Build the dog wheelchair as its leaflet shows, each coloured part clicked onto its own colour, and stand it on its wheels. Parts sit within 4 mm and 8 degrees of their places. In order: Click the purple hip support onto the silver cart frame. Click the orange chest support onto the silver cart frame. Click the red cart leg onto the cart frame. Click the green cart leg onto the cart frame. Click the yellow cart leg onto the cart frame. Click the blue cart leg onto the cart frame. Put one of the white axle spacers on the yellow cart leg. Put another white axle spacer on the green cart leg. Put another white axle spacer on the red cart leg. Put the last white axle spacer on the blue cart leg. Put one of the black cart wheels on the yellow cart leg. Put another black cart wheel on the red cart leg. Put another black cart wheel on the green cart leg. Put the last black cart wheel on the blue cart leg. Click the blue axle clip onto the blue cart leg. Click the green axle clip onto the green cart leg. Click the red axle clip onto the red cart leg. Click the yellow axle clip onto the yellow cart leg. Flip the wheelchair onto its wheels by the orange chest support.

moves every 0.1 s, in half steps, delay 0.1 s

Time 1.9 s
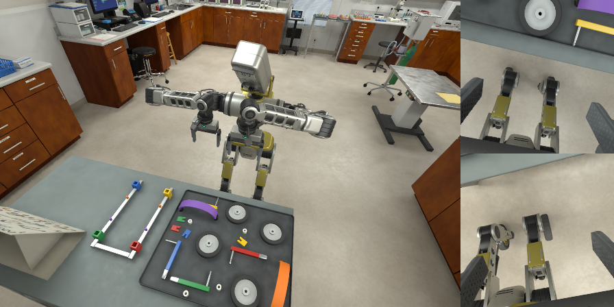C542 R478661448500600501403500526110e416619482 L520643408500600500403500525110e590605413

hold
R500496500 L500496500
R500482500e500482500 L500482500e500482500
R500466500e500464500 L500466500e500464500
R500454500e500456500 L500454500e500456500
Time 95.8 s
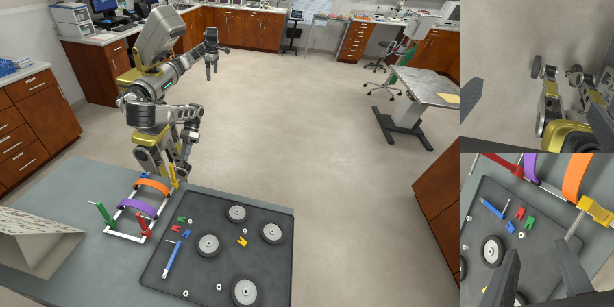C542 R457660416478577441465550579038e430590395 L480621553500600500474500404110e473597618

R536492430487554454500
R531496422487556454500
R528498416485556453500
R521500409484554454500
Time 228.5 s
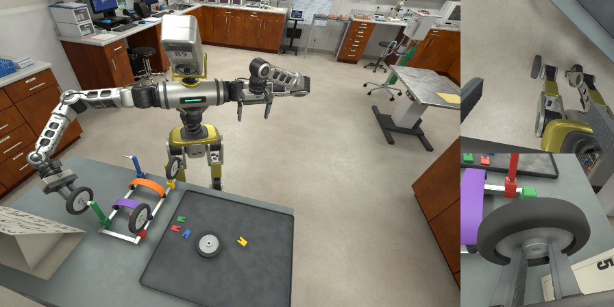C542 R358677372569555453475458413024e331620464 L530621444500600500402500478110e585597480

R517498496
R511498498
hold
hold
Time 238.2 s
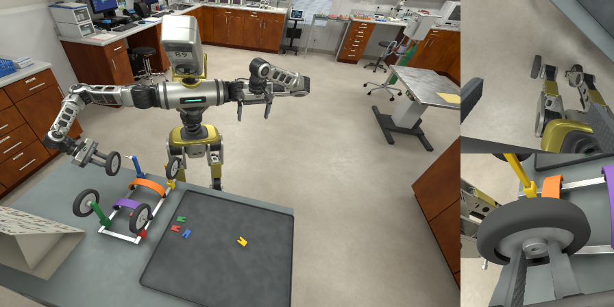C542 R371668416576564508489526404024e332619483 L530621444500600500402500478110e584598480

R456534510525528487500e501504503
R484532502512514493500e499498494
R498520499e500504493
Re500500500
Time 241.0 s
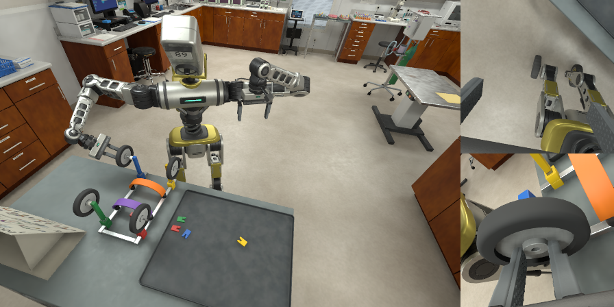C542 R379677438583556504476543413024e337618502 L530621444500600500402500478110e584598480

hold
hold
R500500500500500500514
hold
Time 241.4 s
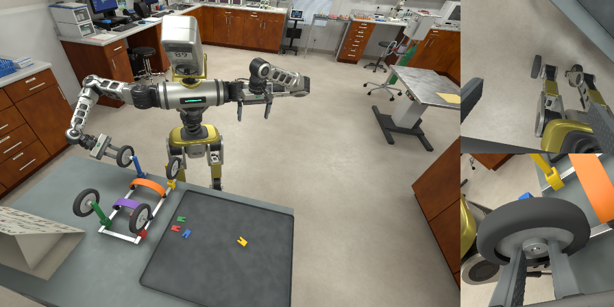C542 R379677438583556504476543413024e337618502 L530621444500600500402500478110e584598480

hold
hold
R503500499
R514500497
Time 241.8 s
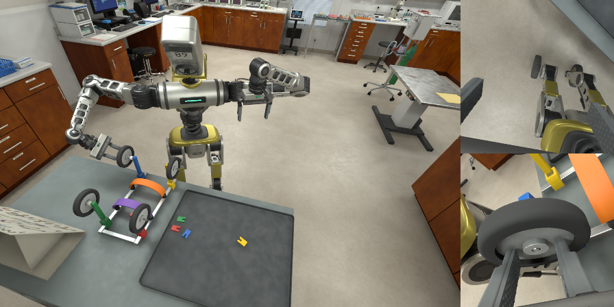C542 R379677438583556504476543413038e337618502 L530621444500600500402500478110e584598480

R524500492
R522500492
R515500495
R508500498498502499500
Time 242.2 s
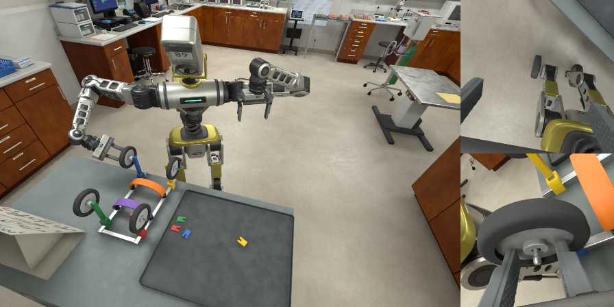C542 R383677437583556504476543413038e336618501 L530621444500600500402500478110e584598480

R503500499
hold
hold
R488492500
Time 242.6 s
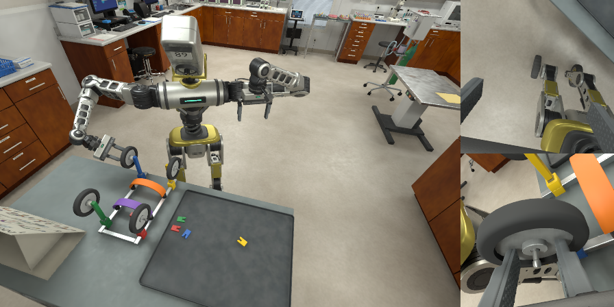C542 R384677436583556503475542413038e337618501 L530621444500600500402500478110e584598480

R475478498
R466452494499498502500e503494507
R470430488498494503503e501494503
R504416472492484509500e491492477
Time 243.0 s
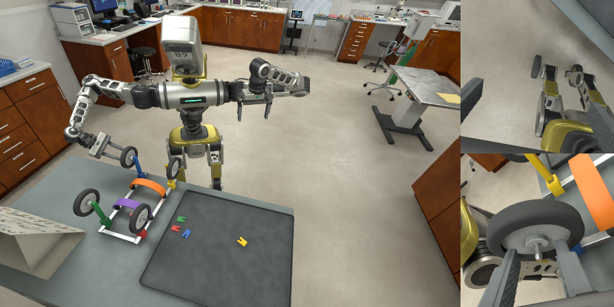C542 R378669435582556504476541412039e337617502 L530621444500600500402500478110e584598480

R539414454486474515500e480494446
R565428440482466517500e472498411
R579444429478460519500e471500379
R587460425477458521500e479498356
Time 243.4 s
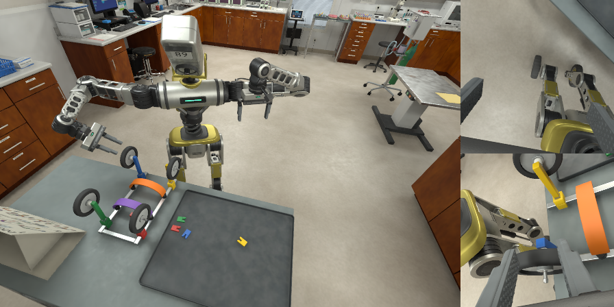C542 R388653425574566514491529405041e332616484 L530621444500600500402500478110e584597480

R589472424477458521500
R593482422475458520500
R594492420475458520500
R594502420475458520500
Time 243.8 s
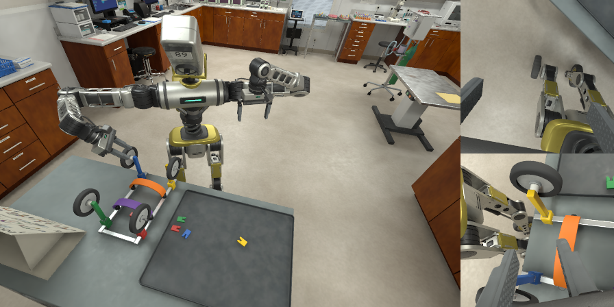C542 R407647408555580522520513403041e335614448 L530621444500600500402500478110e584598480

R594510420474458521500
R591518421476458523500e592484364
R591526421477458521500e602482383
R589538422477460521500
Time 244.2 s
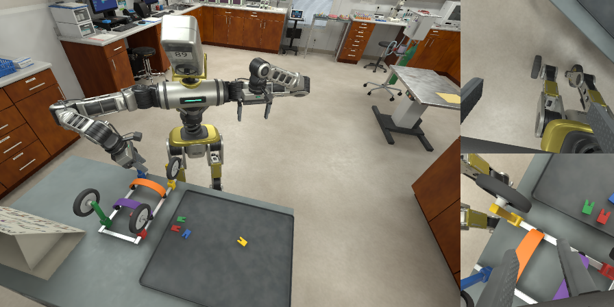C542 R428650391534592521549502413041e354610418 L530621444500600500402500478110e584598480

R586548422475462520500
R582560424478462519500
R577570428478464519500
R571584434479468518500
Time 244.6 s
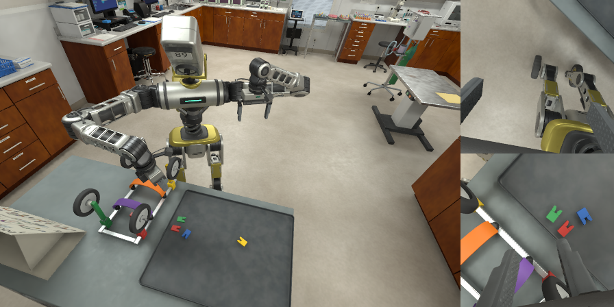C542 R447660375515598513572499431041e379611403 L530621444500600500402500478110e584598480

R562596440483472515500
R551608450485476512500
R538614460487480509500
R522610474491486506500
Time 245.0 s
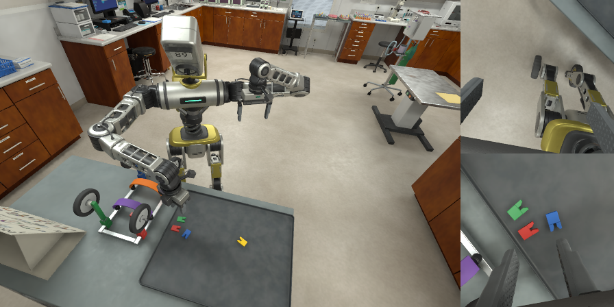C542 R460681363503600503585499447041e399620398 L530621444500600500402500478110e584598480

R511598483495492504500
R504578491
R499558494499500502500
R497532498
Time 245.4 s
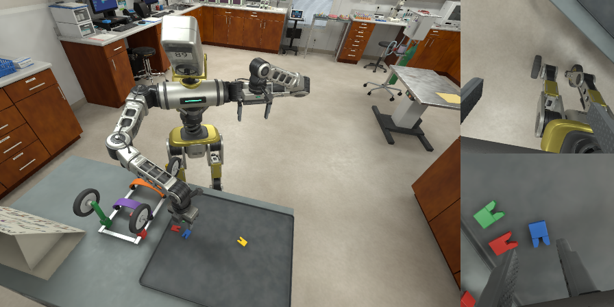C542 R463700360500600501587500452041e405628399 L530621444500600500402500478110e584598480

hold
hold
hold
R501514498
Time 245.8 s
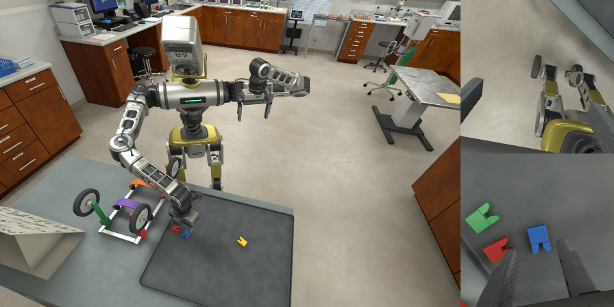C542 R463702360500600500587500451041e405629399 L530621444500600500402500478110e584598480

R501530498498498499500
R502544501
R501548498
R501542498499500502500
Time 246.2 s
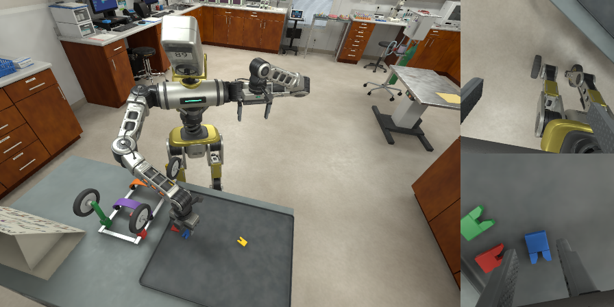C542 R463711360500600500588500452041e408633400 L530621444500600500402500478110e584598480

R500528500
hold
R500504500
hold
R500504500500500500460
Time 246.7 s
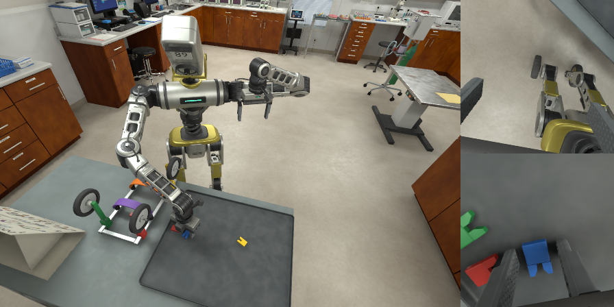C542 R463714360500600499588500452041e409635400 L530621444500600500402500478110e584598480

hold
hold
hold
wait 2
R500490500
